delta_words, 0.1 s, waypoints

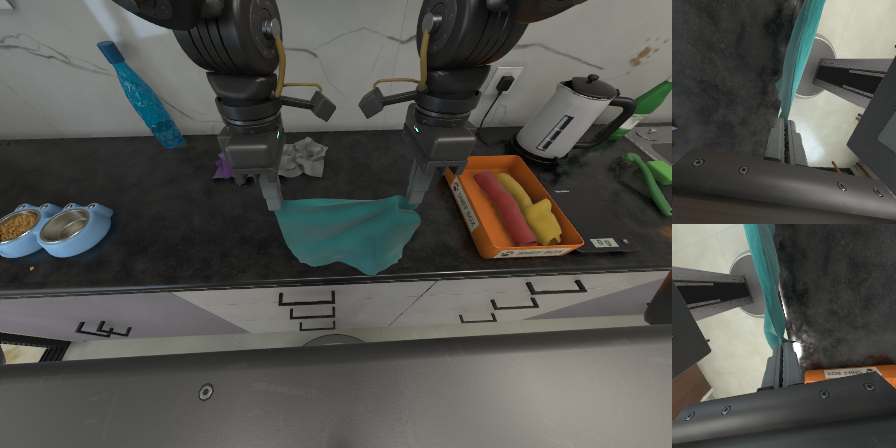R 128 274 242, 1 99 -16, -5 16 99, 2. L -97 275 230, 0 99 -17, 5 -17 -98, 3. Base. Head -3 56. Camera 521, 0 83 56, 100 0 0

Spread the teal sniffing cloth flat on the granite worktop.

R left 1 down 48 away 35 tipaway 2 close 2 L left 3 down 48 away 35 tipaway 3 open 3 B500500499 E499500
